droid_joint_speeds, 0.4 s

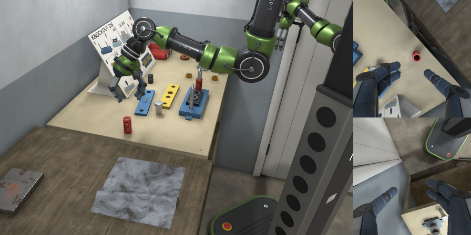R joints 3 -7 116 -32 -86 -128, 446 -300 168, 0 0 -100, -50 87 0, 60, tips 0 -39 145, 12 38 146, -12 38 146. L joints 45 -3 108 -25 -75 -139, 343 545 145, 0 -1 -100, 7 100 -1, 47, tips 0 33 145, 12 -32 146, -12 -31 146. Torso joints 827. Base. Camera -510 874 671, 70 -44 -56, -50 -86 4

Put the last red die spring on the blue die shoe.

[0.00, 0.00, 0.00, 0.00, 0.00, 0.00, 0.52, 0.000, 0.000, 0.000, 0.000, 0.000, 0.000, 0.000, 0.000, 0.000, 0.02, 0.00, -0.25, -0.03, 0.23, 0.11, 0.62, 0.000, 0.000, 0.000, 0.000, 0.000, 0.000, 0.000, 0.000, 0.000, 0.000, 0.000, 0.000, 0.000]
